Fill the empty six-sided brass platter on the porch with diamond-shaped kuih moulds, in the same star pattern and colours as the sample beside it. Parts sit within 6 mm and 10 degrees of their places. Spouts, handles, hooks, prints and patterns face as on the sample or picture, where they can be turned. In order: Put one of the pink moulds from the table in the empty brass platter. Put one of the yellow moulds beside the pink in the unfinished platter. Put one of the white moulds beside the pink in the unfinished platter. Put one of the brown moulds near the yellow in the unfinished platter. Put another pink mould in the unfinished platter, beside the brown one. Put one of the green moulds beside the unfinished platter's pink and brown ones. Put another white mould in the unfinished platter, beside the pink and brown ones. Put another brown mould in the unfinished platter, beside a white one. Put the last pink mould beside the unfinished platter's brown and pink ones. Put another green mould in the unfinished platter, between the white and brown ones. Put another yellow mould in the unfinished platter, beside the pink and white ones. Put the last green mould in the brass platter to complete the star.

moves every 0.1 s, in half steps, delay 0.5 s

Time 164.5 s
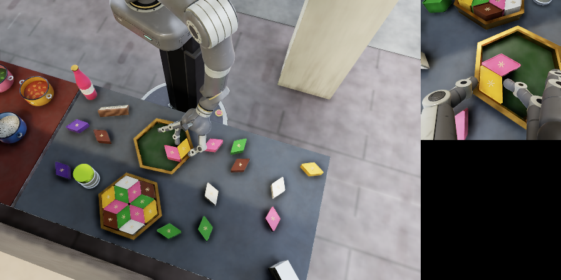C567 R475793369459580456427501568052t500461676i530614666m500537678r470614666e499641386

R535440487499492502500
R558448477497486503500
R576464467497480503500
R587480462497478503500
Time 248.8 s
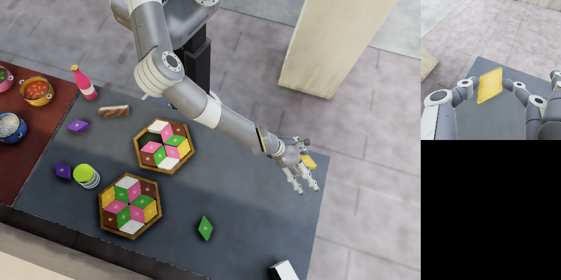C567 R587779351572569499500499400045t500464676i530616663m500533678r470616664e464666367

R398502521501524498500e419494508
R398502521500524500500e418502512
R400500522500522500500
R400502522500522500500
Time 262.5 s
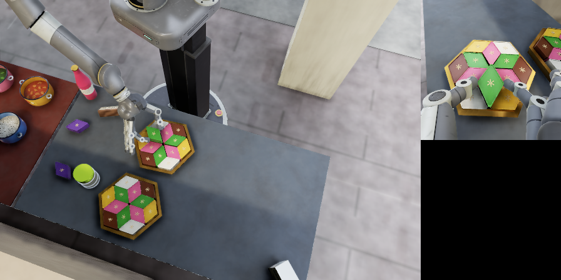C567 R443788382553569451433500426051t500461676i530616664m500536678r470616664e350665447

Rm500498500r500502498
Rt500501500m500499500r500501499
Rt500499500m500501500r500501499
Rt500497500m500502500
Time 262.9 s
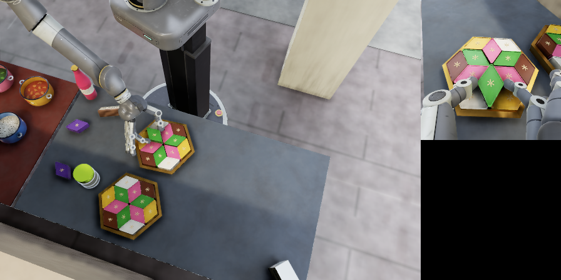C567 R443791382553569451433500426051t500461676i530616664m500536678r470616664e350668448

Rt500496500m500503500r500503498
Rt500495500m500504500
Rt500495500i500504497m500504500r500507494
Rt500497500i500506495r500507495
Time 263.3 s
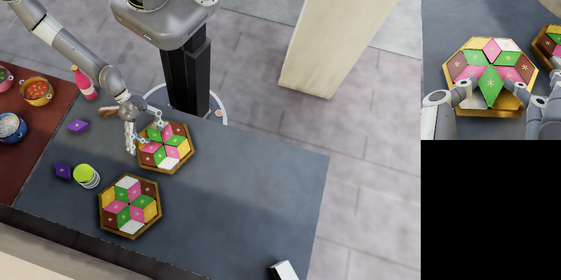C567 R443791382553569451433500426051t500461676i530616664m500536678r470615666e350668448

Ri500507495
Ri500505496r500505495
R500498500r500505495
R500488500i500501499r500505496
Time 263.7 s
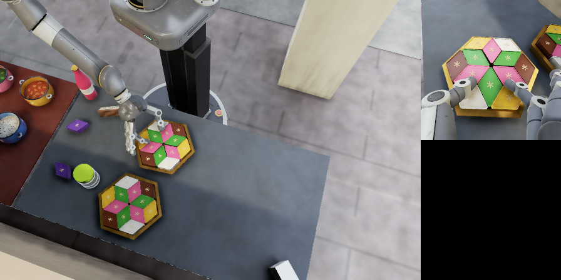C567 R443791382553569451433500426057t500459676i530616664m500539678r470614666e350668448

R500476500
R500456500501504498500
R500442500501508498500
R502444501498518499500
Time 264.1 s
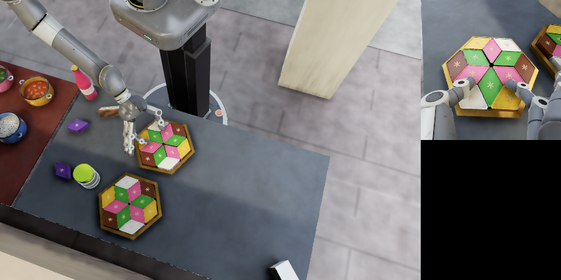C567 R443791382553569451433500426062t500456676i530623658m500541678r470620661e350668448

R504456501497526497500
R503470503497526497500
R501480504499522498500
R501488502498516499500
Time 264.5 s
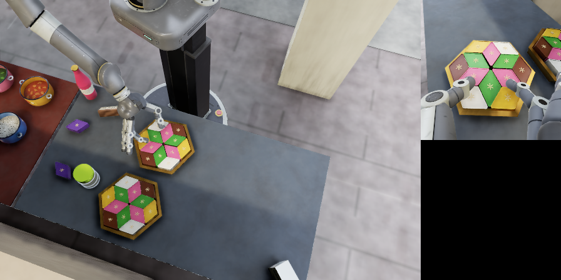C567 R443785382553569451432500427062t500456676i530624657m500541678r470625656e350662448

R502494501498510499500
hold
hold
hold
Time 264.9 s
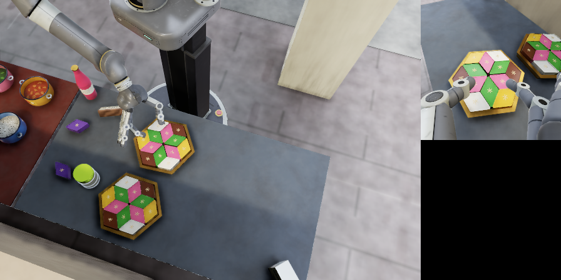C567 R443775383545568442421500439062t500456676i530624657m500541678r470625657e351656450

R490494499
R476484497
R455474498498500499500
R437466497497500497500
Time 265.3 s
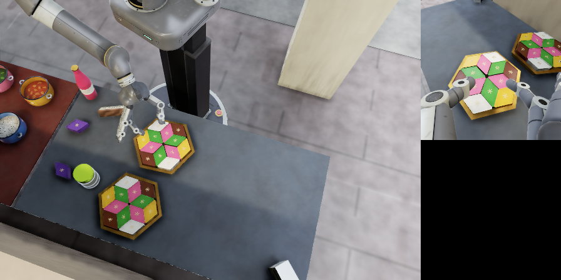C567 R443773383540567438416500446062t500456676i530624657m500541678r470625657e350657452

R422458497
R418454498496500499500
R424458497
R436466499
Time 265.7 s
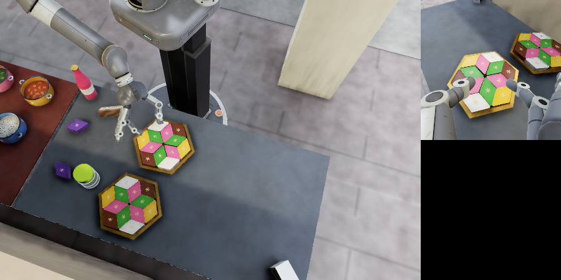C567 R441772383540567438416500446062t500456676i530624657m500541678r470625657e350654454

R455476498499498498500
R471486498
R486494498498500499500
R496498499
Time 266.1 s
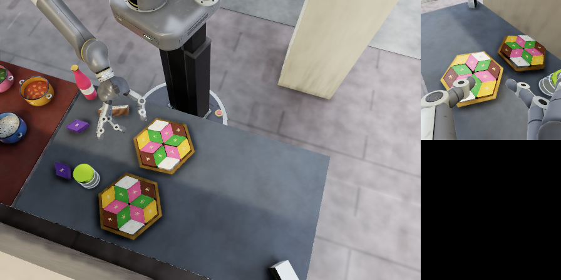C567 R425763382541565436416500446062t500456676i530624657m500541678r470625657e353645476

hold
hold
hold
hold
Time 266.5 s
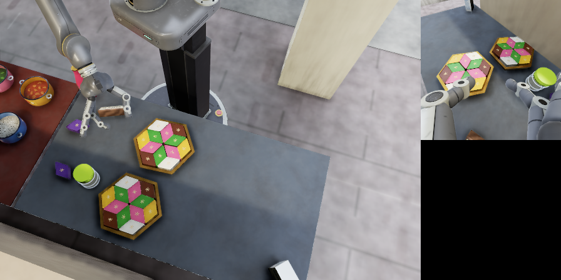C567 R414757382542565436416501445062t500456676i530624657m500541678r470625657e356647494

hold
hold
hold
hold
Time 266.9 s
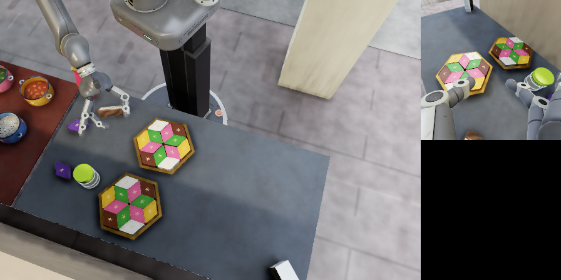C567 R414757381542564436416500445062t500456676i530624657m500541678r470625657e357648495

hold
hold
hold
hold
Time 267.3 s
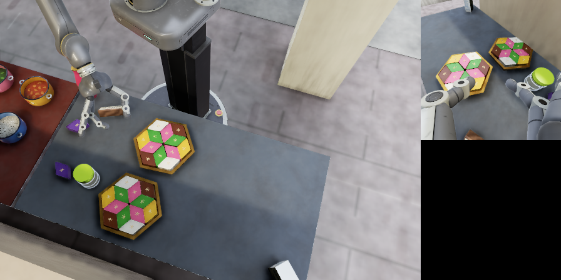C567 R414757381542564436416500445062t500456676i530624657m500541678r470625657e357648495

hold
hold
hold
hold
